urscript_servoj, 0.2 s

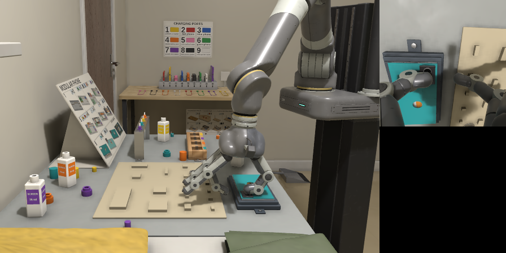R joints -51 49 -15 90 0 48 35, 536 392 29, 6 -1 -100, 96 -27 6, 35, tips 0 -29 153, 30 125 157, 0 29 160, -30 123 158. Torso joints 729. Camera 914 1213 407, -29 -93 -23, -96 29 2
servoj([-0.8953, 0.8489, -0.2606, 1.5666, -0.0009, 0.8366, 0.6132])
rq_move(196)
set_thumb([0.000, -0.029, 0.153])
set_index([0.030, 0.125, 0.157])
set_middle([0.000, 0.029, 0.160])
set_ring([-0.030, 0.123, 0.158])
set_torso([0.729])

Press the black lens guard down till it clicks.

servoj([-0.9168, 0.8263, -0.2816, 1.5795, -0.0161, 0.8390, 0.6321])
rq_move(188)
set_thumb([0.000, -0.034, 0.161])
set_ring([-0.030, 0.125, 0.157])
set_torso([0.728])
